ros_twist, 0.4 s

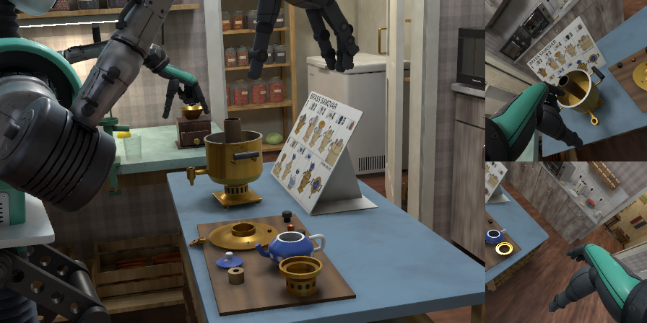R 366 -470 468, 1 0 -100, 100 1 1, 96, tips 15 -12 123, 21 106 124, 4 106 125, -13 107 122, -28 104 102. L 491 366 274, 1 2 -100, -99 11 0, 68, tips 15 10 124, 17 -103 125, 6 -43 76, -10 -40 65, -21 -39 59. Base. Camera -4 -1128 546, 39 88 -26, 91 -41 -5

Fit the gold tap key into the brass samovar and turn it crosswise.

right_twist: {linear: {x: 0.000, y: 0.000, z: 0.000}, angular: {x: 0.00, y: 0.00, z: 0.00}}
right_gripper: {position: 0.096}
right_thumb: {thumb_x: 0.000, thumb_y: 0.000, thumb_z: 0.000}
right_index: {index_x: 0.000, index_y: 0.000, index_z: 0.000}
right_middle: {middle_x: 0.000, middle_y: 0.000, middle_z: 0.000}
right_ring: {ring_x: 0.000, ring_y: 0.000, ring_z: 0.000}
right_little: {little_x: 0.000, little_y: 0.000, little_z: 0.000}
left_twist: {linear: {x: -0.009, y: -0.029, z: -0.022}, angular: {x: -0.08, y: -0.05, z: 0.07}}
left_gripper: {position: 0.054}
left_thumb: {thumb_x: 0.001, thumb_y: -0.033, thumb_z: 0.002}
left_index: {index_x: 0.000, index_y: 0.035, index_z: 0.003}
left_middle: {middle_x: 0.002, middle_y: -0.001, middle_z: -0.004}
left_ring: {ring_x: 0.000, ring_y: 0.000, ring_z: 0.000}
left_little: {little_x: 0.000, little_y: 0.000, little_z: 0.000}
cmd_vel: {linear: {x: 0.000, y: 0.000}, angular: {z: 0.000}}
